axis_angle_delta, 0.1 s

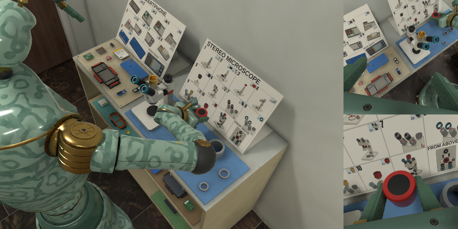R 554 -283 135, 78 -24 -58, -29 -96 0, 47. L 453 175 496, 40 -46 -79, -85 -50 -14, 110. Base. Camera -123 -657 1139, 48 37 -80, 61 -79 0

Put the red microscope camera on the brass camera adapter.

right position: -0.5 3.3 3.6; rotation: -0.01 -0.08 1.00 8.5; gripper: 3.7
left position: 0.0 0.0 0.0
